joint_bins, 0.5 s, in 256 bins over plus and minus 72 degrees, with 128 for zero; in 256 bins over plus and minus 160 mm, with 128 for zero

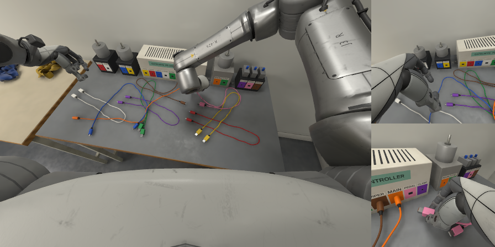R joints 98 29 -107 102 -123 82 -11, 607 -48 884, 36 22 -91, 53 -85 0, 5, tips 16 34 134, 18 62 135, 7 49 67, -11 46 60. L joints 121 107 -132 115 -94 34 -126, 529 397 1047, 9 -33 -94, -97 -26 0, 13, tips 16 -30 122, 18 -72 123, 7 -47 80, -11 -43 71. Torso joints 713. Base. Head 0 62. Camera 120 3 1392, 47 0 -88, 0 -100 0

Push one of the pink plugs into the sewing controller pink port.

130 137 120 145 108 109 117 0 128 126 129 128 130 130 128 128 128 128 128 128 128 128 128 128 128 128 128 34 128 128 128 128 128 128 128 128 128 128 128 128 128 128 128 128 128 128
